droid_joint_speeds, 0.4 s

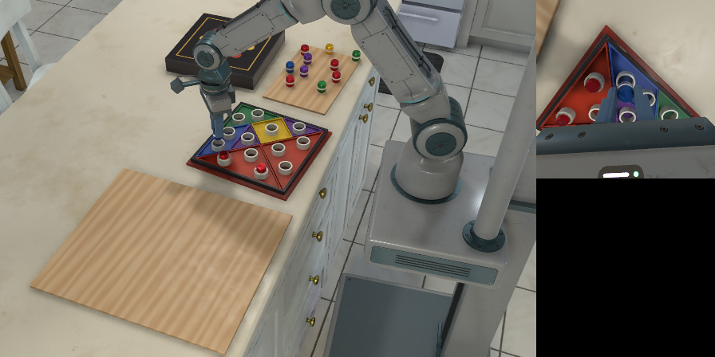R joints -10 29 -13 101 8 51 -41, 572 9 73, 0 1 -100, 57 -82 0, 23. Torso joints 536. Base. Camera 143 1175 1096, 18 -70 -69, -97 -25 0

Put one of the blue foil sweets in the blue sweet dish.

[0.00, 0.02, 0.01, 0.00, 0.00, -0.02, 0.00, 0.82, 0.000, 0.000, 0.000, 0.000]
